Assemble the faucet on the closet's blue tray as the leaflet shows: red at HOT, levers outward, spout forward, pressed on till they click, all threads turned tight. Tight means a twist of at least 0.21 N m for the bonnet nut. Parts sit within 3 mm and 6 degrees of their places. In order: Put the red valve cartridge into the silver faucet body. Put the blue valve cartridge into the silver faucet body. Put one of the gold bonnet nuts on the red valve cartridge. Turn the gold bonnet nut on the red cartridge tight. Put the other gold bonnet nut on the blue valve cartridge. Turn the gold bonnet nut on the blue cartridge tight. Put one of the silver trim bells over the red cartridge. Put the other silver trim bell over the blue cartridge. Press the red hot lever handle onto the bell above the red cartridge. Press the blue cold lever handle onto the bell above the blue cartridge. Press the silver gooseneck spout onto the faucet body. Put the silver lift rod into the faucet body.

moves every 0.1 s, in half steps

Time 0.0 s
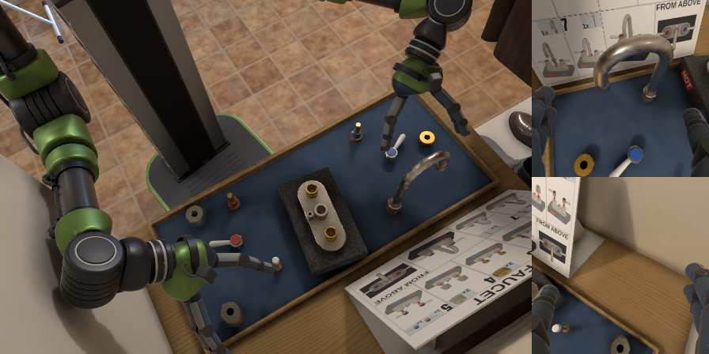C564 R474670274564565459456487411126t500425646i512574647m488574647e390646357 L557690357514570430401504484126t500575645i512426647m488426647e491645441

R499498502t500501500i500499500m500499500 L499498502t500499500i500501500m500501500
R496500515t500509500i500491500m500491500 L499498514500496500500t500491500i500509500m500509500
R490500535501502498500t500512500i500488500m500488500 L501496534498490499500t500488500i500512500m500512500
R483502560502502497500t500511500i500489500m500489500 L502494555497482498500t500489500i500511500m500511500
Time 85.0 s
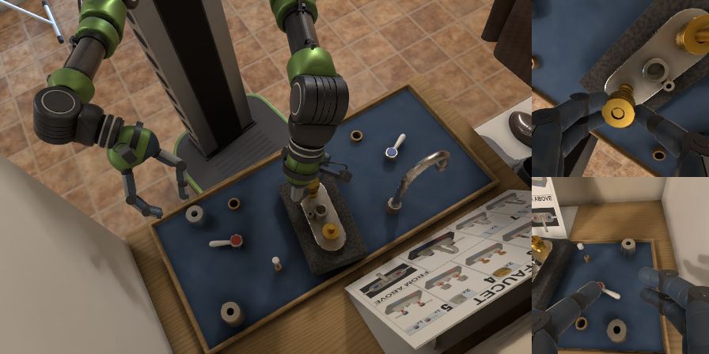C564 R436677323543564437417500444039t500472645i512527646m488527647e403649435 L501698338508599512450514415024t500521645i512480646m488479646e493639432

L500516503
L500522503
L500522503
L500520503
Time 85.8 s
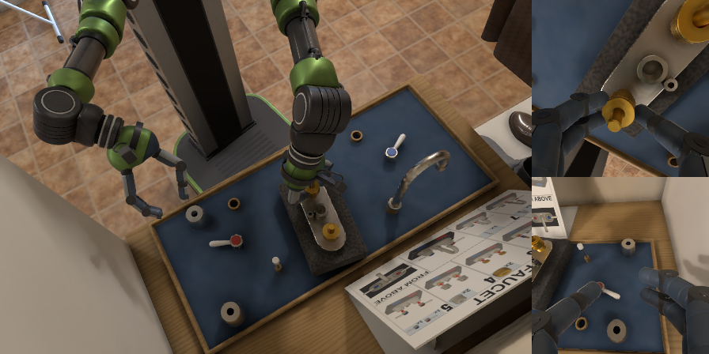C564 R436677323543564437417500444039t500472645i512527646m488527647e403649434 L501703338511599511432515428024t500521645i512480646m488480646e494638431

L498502506500628500500
L499500507499640502500
L499500507500644503500
L499500507502644501500
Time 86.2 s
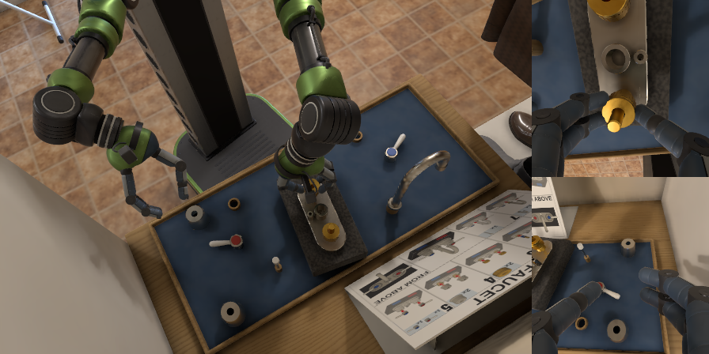C564 R436677323543564437417500444039t500472645i512527646m488527647e403649435 L501703339515599501402516485024t500521645i512480646m488480646e496633425

L501500508502644501500
L502500507502646501500
R500498503 L502500507502646501500
L502500507503646500500
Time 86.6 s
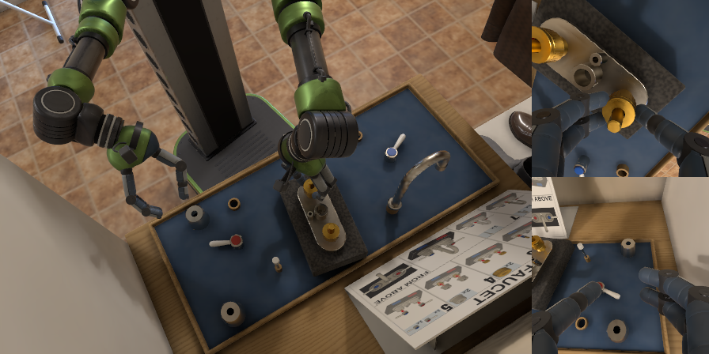C564 R436677323543564437417500444039t500472645i512527646m488527647e403649434 L501703339510599488429516568024t500522645i512480646m488480646e496627418

L503500505503644500500
L503500505503644500500
L505500504503644500500
L505500504501646498500
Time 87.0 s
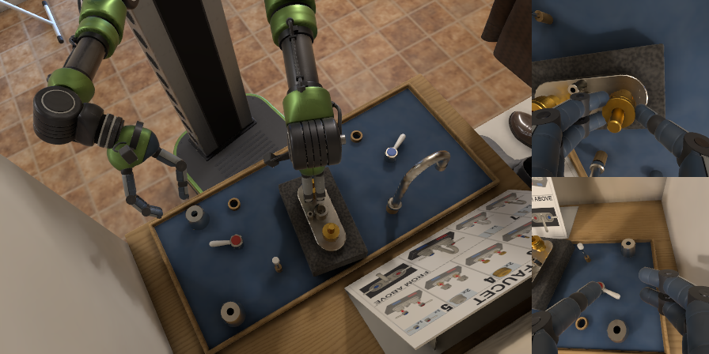C564 R436677323543564437417500444039t500472645i512527646m488527647e403649434 L502703339499599485499515599024t500522644i512480646m488480646e494624414

L505500504501646498500
L504500501500646497500
L504500501501646496500
L503500500501646496500
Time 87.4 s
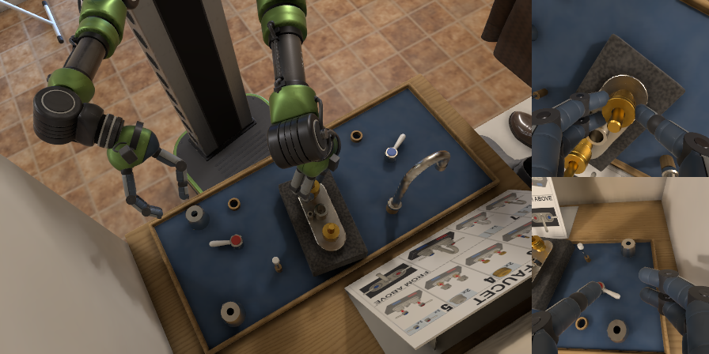C564 R436677323543565437417500444039t500472645i512527646m488527647e403649435 L502704339489599489564516575024t500522644i512480646m488480646e491626416

L503500500500646497500
L501500498500646497500
L501500498498646499500
L500500500497646498500
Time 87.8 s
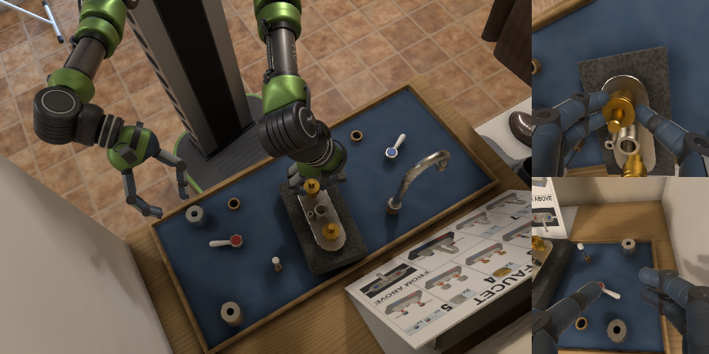C564 R436677323543565437417500444039t500472645i512527646m488527647e403649435 L502704339484599502599516496024t500522645i512480646m488480646e489632423

L498500499497646498500
L498500499497646498500
L497500500497644498500
L497500500497636500500
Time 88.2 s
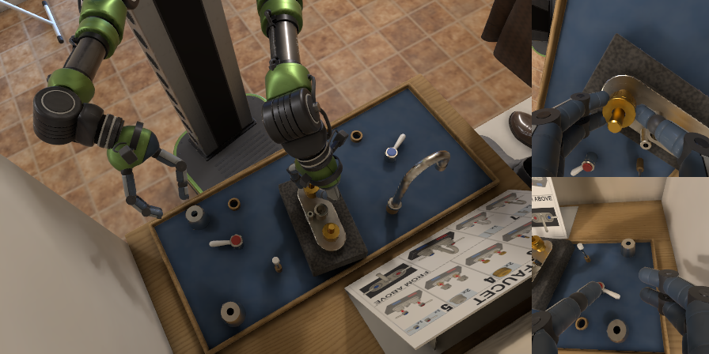C564 R436677323543565437417500444039t500472645i512527646m488527647e403649435 L502704338490599512572516432024t500522645i512481646m488480646e490637430

L497500500497620500500
L497500500497584500500
L499500502
hold
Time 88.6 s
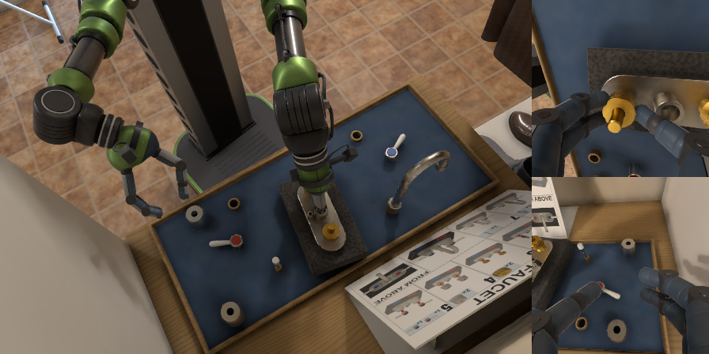C564 R436677323543564437417500444039t500472645i512527646m488527647e403649435 L502704338497599515526515405024t500522645i512480646m488480646e491639433

L500500503497506500500
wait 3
Lt500495499i500503499m500504499
Lt500499500i500501500m500501500
Lt500502500i500499500m500498500
Lt500503500i500497500m500497500
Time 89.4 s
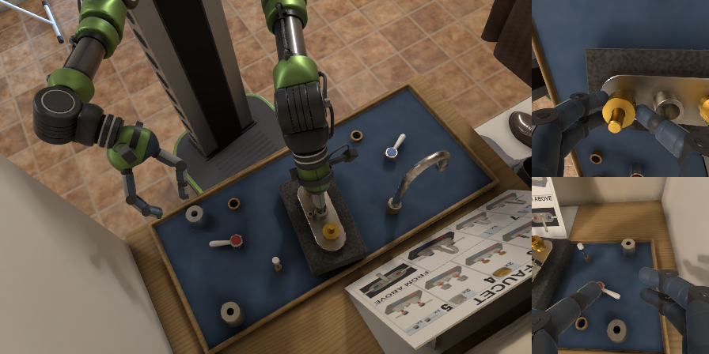C564 R436677323543564437417500444039t500472645i512527646m488527647e403649435 L502704338497599514525514404026t500523645i512480646m488480647e491639433

hold
hold
L502498501500480500500i500498500m500498500
L500498503500446500500i500498500
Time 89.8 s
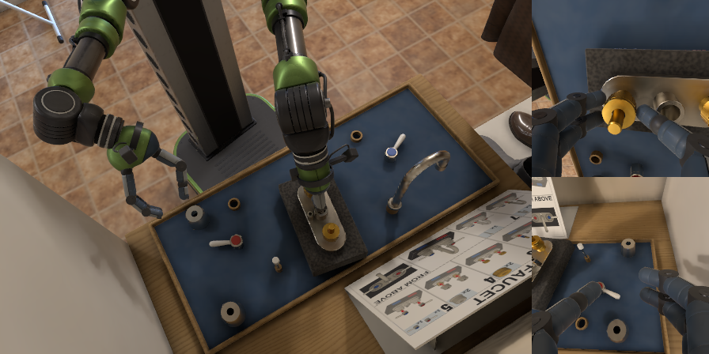C564 R436677323543565437417500444039t500472645i512527646m488527647e403649435 L502704338497599514527514405031t500525645i512477646m488477647e491639433

L502498504500408500500
L502498504500380500500m500499500
L503498505498366499500t500501501
L502498504498358499500
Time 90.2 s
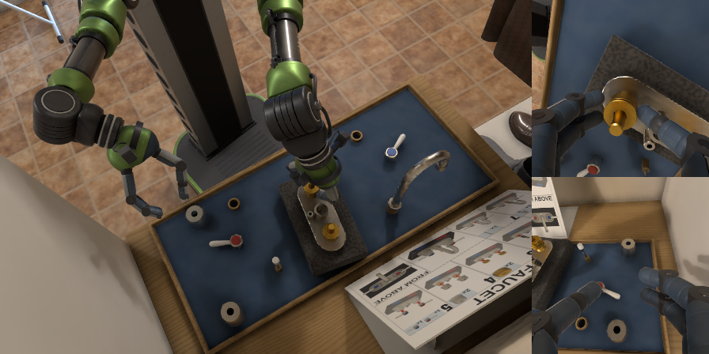C564 R436677323543564437417500444039t500472645i512527646m488527647e403649435 L502704339489599511574515435033t500526645i512475646m488475647e490638430

L502498504498356499500
L502498504500354497500
L502496504500354497500
L502496504500354497500
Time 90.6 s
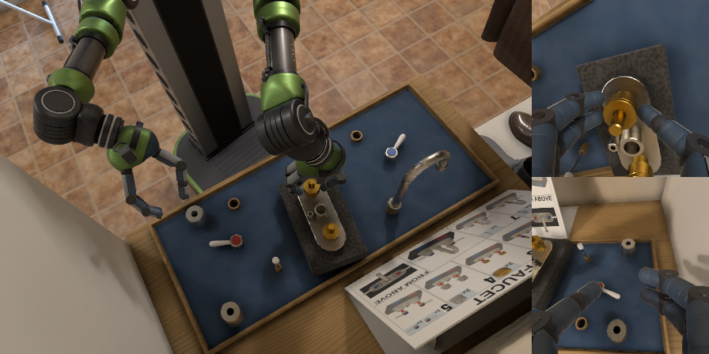C564 R436677323543564437417500444039t500472645i512527646m488527647e403649435 L502704339485599499598515509034t500526646i512475646m488475647e489633423

L501496506500354497500
L501496506501354498500
L499496507501354498500
L501496506503354500500
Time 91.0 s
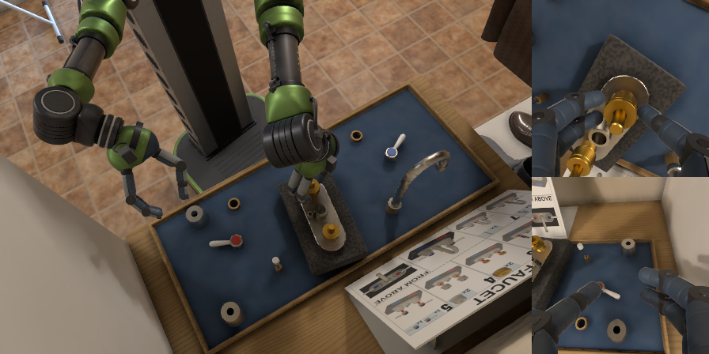C564 R436677323543564437417500444039t500472645i512527646m488527647e403649435 L501704339491599488560515578034t500526646i512475646m488475647e490626416

L498498506503354500500
L498496506502354501500
L498498506502354501500
L499496504500354500500
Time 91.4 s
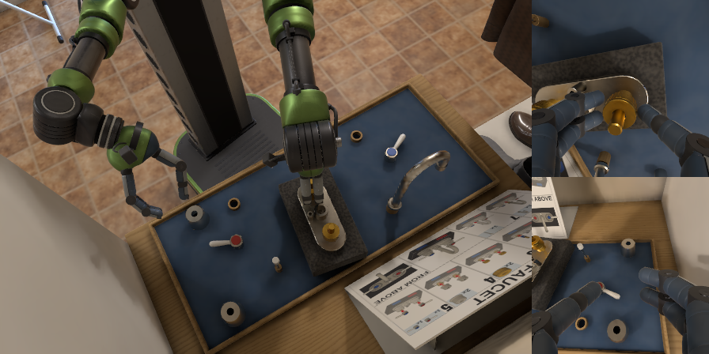C564 R436677323543565437417500444039t500472645i512527646m488527647e403649435 L501704339503599486484515598034t500526646i512475646m488475647e494623413

L498498503502354501500
L499498502502354501500
L499498502500354503500
L499498502499354502500
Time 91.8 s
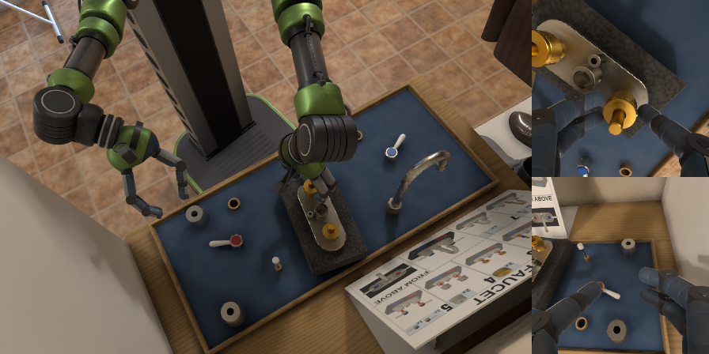C564 R436677323543565437417500444039t500472645i512527646m488527647e403649435 L501704338513599492418515555034t500526646i512475646m488475647e496626417

L499498502499354502500
L499498502499354502500
L499498502499360502500
L499498502499368502500
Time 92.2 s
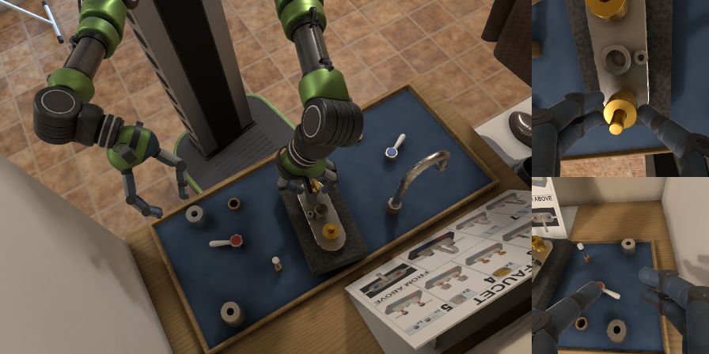C564 R436677323543564437417500444039t500472645i512527646m488527647e403649435 L501704338515599502402515488034t500526646i512475646m488475647e496633425

L499498502499396502500
L497498500497436500500
L499498502497470500500
hold
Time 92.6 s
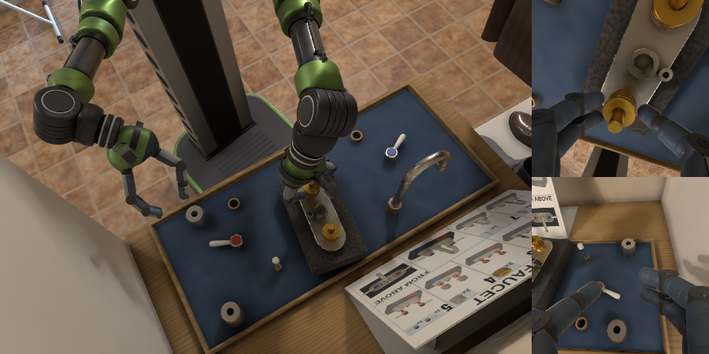C564 R436677323543564437417500444039t500472645i512527646m488527647e403649435 L501704338511599509422514439034t500526646i512475646m488475647e495636429

hold
hold
Lt500495500i500504500m500504500
Lt500494500m500505500
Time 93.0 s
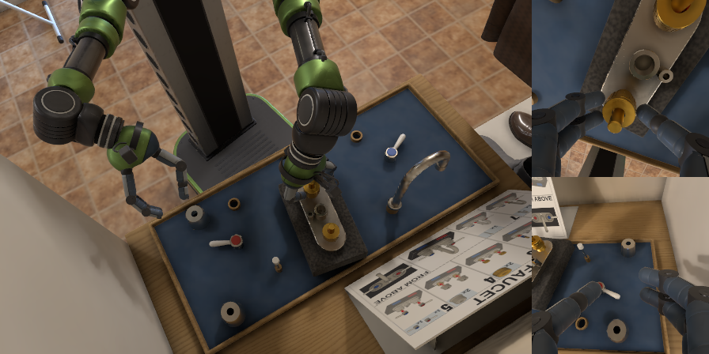C564 R436677323543564437417500444039t500472645i512527646m488527647e403649435 L501704338511599509424514437030t500524646i512477646m488477647e495637430

Lt500494500i500504500m500505500
Lt500499499i500504500m500505500
Lt500498499i500500501m500501500
Lt500494498i500503499m500503499
Lt500489497i500506498m500506498
Lt500487496i500508497m500508497
Lm500508497
hold
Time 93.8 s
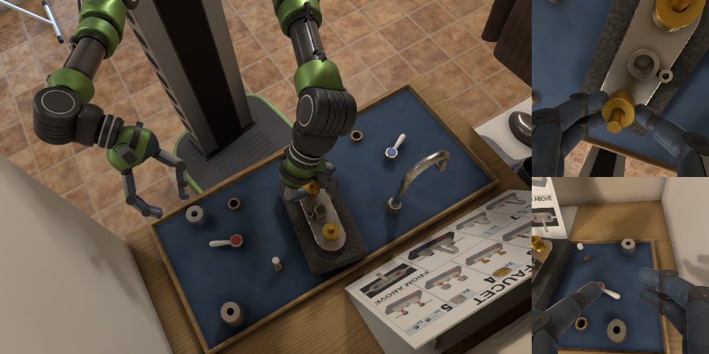C564 R436677323543565437417500444039t500472645i512527646m488527647e403649435 L501704338511599509424514437024t500521645i512480646m488480646e495637430

L500498503500506500500
L499498504500536500500
L501498506500572500500
L499498507500608500500
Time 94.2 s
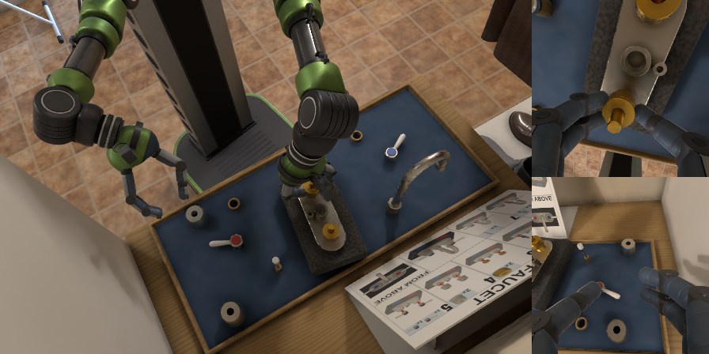C564 R436677323543564437417500444039t500472645i512527646m488527647e403649435 L501704338513599506411514456024t500521645i512480646m488480646e495636428

L499498507500630500500
L499498507500640500500
L502498507502644501500
L502498507502646501500
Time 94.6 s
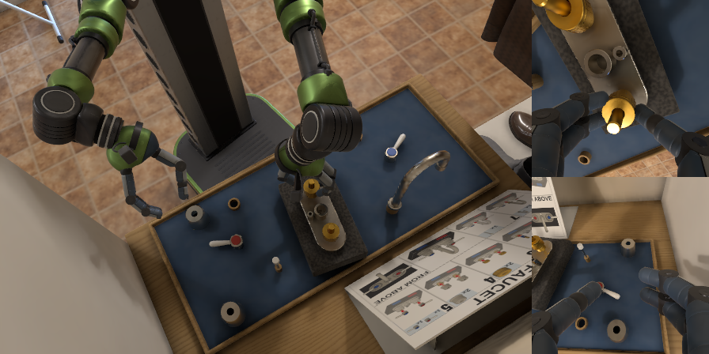C564 R436677323543564437417500444039t500472645i512527646m488527647e403649435 L501704339514599495406515530024t500521645i512480646m488480646e496631421

L502498507502646501500
L503498505502646501500
L503498505503646500500
L505498504503646500500
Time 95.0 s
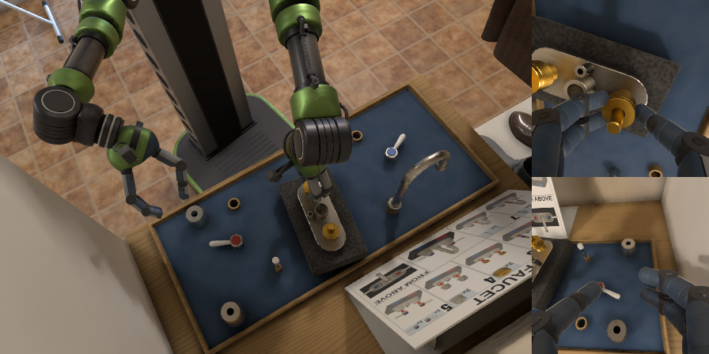C564 R436677323543564437417500444039t500472645i512527646m488527647e403649435 L501704339506599486457515589024t500521645i512480646m488480646e495624415

L505498504501648498500
L505498504501648498500
L504498501501648498500
L504498501501646498500
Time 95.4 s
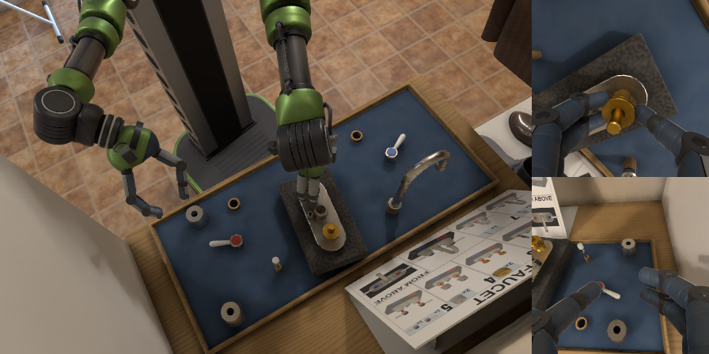C564 R436677323543565437417500444039t500472645i512527646m488527647e403649435 L502704339494599487536515592024t500521645i512480646m488480646e492624414

L503498500500646497500
L503498500500648497500
L501498498500648497500
L501498498500648497500
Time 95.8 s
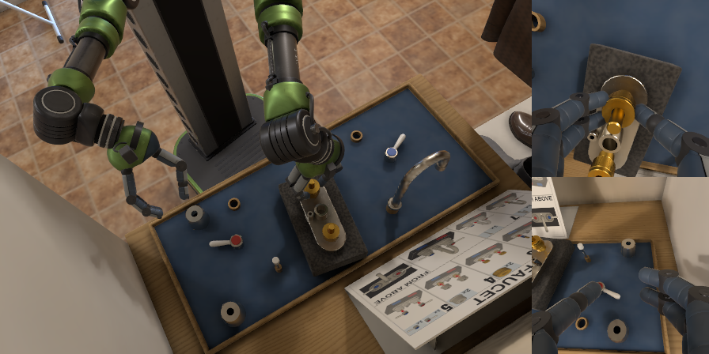C564 R436677323543565437417500444039t500472645i512527646m488527647e403649435 L502704339486599494587515546024t500521645i512480646m488480646e490629419

L500498500497648498500
L498498499497648498500
L498498499497648498500
L497498500498648499500
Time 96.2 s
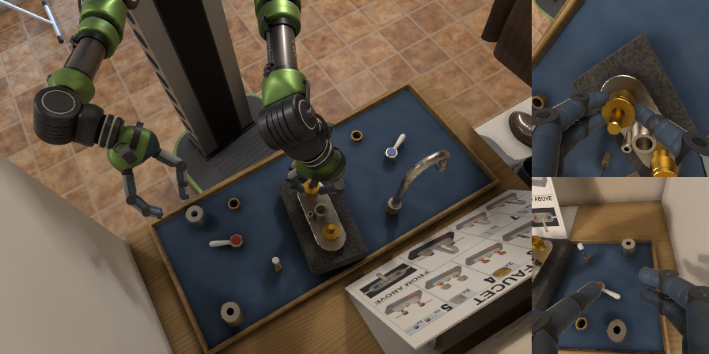C564 R436677323543565437417500444039t500472645i512527646m488527647e403649435 L502704338487599507590515458024t500521645i512480646m488480646e489635427

L497498500497646500500
L497498500497638500500
L497498500496622499500
L497498500496586499500
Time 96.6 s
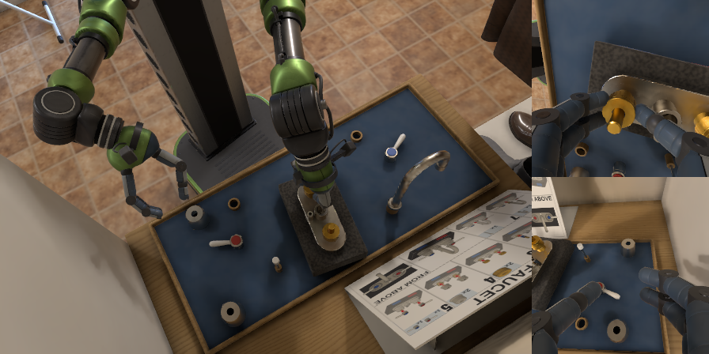C564 R436677323543565437417500444039t500472645i512527646m488527647e403649435 L502704338495599514538515409024t500522645i512480646m488480646e490639432

hold
hold
L500498503
L500498503499502502500
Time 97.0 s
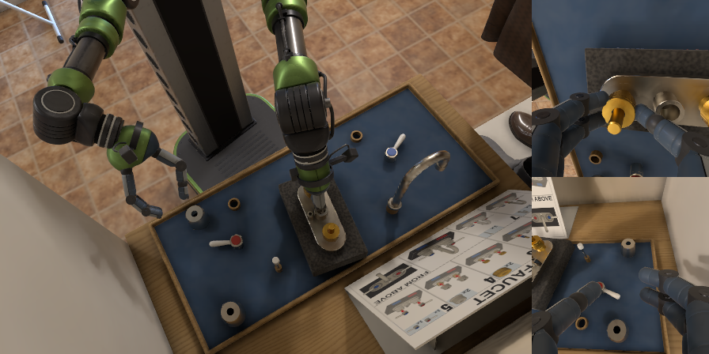C564 R436677323543564437417500444039t500472645i512527646m488527647e403649435 L502704338497599514525514404024t500521645i512480646m488480646e491639433

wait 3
Lt500494498i500504499m500504499
Lt500501500i500501500m500501500
Lt500502500i500498500m500499500
Lt500503500i500497500m500497500
Li500497500m500497500
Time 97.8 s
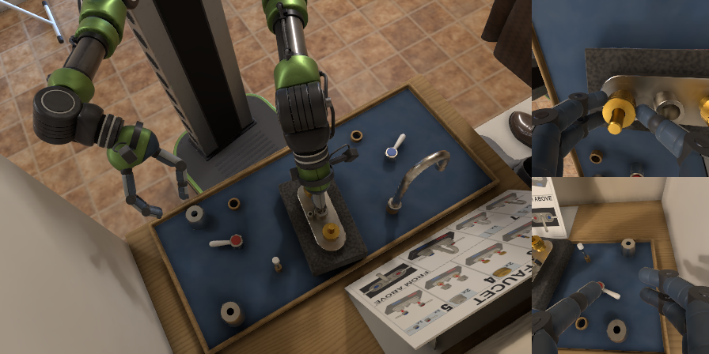C564 R436677323543564437417500444039t500472645i512527646m488527647e403649435 L502704338497599513525514404028t500524646i512479646m488479646e491640434

hold
Lt500501500m500498500
Lt500501500i500499500
L500498503500480500500i500499500
L502498504500446500500i500499500
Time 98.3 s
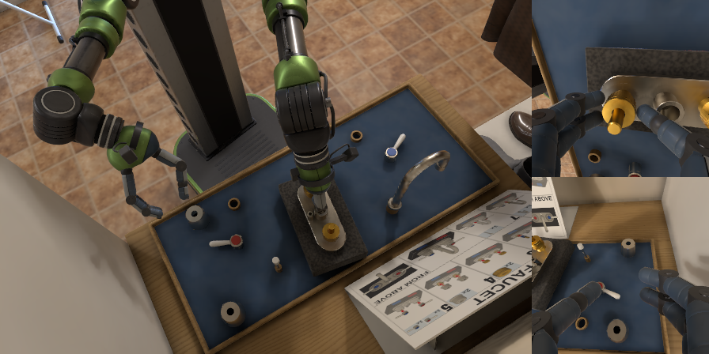C564 R436677323543564437417500444039t500472645i512527646m488527647e403649435 L502704338496599513530514406033t500526645i512476646m488476647e491639434

L502498504500408500500
L502498504500380500500
L502498504498366499500
L502500504500358497500
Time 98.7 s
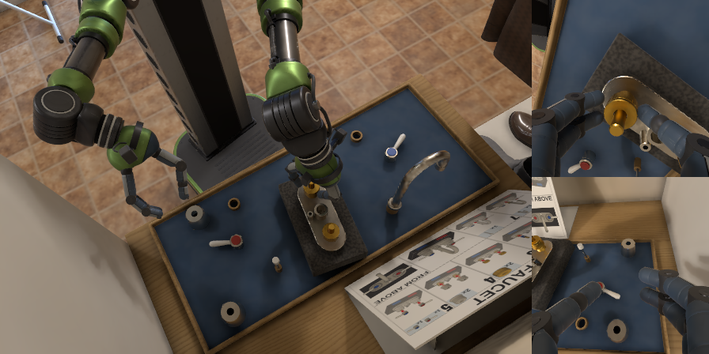C564 R436677323543564437417500444039t500472645i512527646m488527647e403649435 L502704339488599509580515443033t500526646i512475646m488476647e490638431

L503498502500356497500
L502498504500354497500
L502496504500354497500
L501496506500354497500
